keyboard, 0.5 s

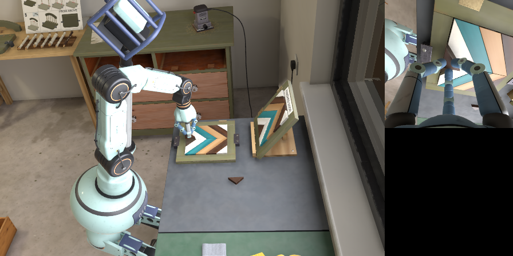R -153 1170 1333, 0 100 -1, 95 0 -32, 13, tips 0 -14 147, 11 7 147, -14 8 147. Base. Camera 1226, -7 65 76, 99 11 0

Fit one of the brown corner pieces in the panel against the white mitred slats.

> d2 f12 w1 x13
